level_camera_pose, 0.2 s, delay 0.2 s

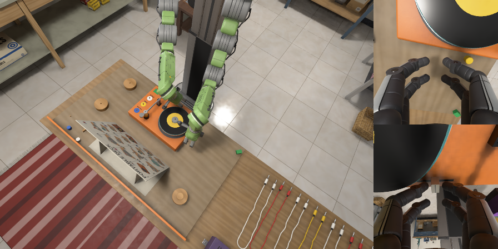R 46 1020 646, 26 89 37, -79 -2 61, 23, tips 18 -20 147, 18 19 147, -18 19 146, -18 -19 147. L 123 1010 392, 0 100 0, 46 0 89, 23, tips 19 19 146, 18 -19 146, -18 -19 146, -18 19 146. Base. Camera 1114, 9 90 43, 100 -10 0
R512755412526589537421498561023t500500500i500500500m500500500r500500500 L531753348500600500546500589023t500500500i500500500m500500500r500500500 B500500500

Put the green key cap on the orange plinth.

R511747412525590536421498561023i500501500 L542754347503600500538498592033t500505500i500495500m500495500r500506500
